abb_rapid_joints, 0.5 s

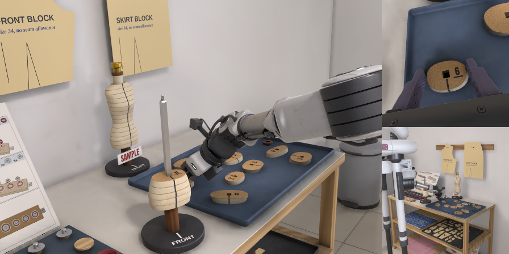R joints -80 86 111 99 141 40 -65, 810 306 785, 68 21 -71, 30 -96 0, 62. Torso joints 631. Base. Camera 69 839 1213, 76 -58 -30, -62 -78 -5
MoveAbsJ [-80.2,86.0,111.5,99.1,140.9,39.8,-64.8], vmax, fine, tool0;
g_MoveTo 61.6;
Set_torso [630.7];
Set_base [0.0,0.0,0.0];

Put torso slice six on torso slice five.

MoveAbsJ [-83.2,98.9,108.3,104.0,124.7,36.4,-57.2], vmax, fine, tool0;
g_MoveTo 59.5;
